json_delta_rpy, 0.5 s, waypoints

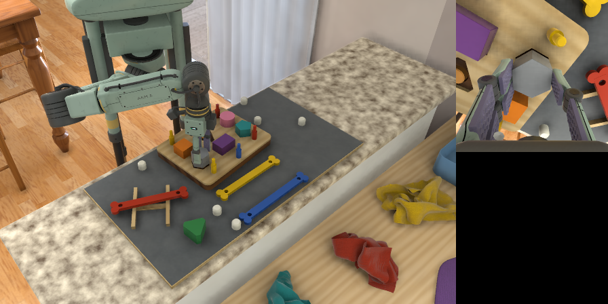R 571 97 87, 0 0 -100, 87 -49 0, 46. Base. Camera 1500 -88 954, -71 20 -68, 28 96 0

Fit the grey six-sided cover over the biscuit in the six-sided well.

{"arm": {"position": {"x": -0.1, "y": 0.0, "z": -11.9}, "rotation": {"roll": 0.1, "pitch": 0.0, "yaw": 0.0}, "grip": 0.31}, "base": {"forward": -0.2, "left": 0.0, "turn_left": 0.0}}
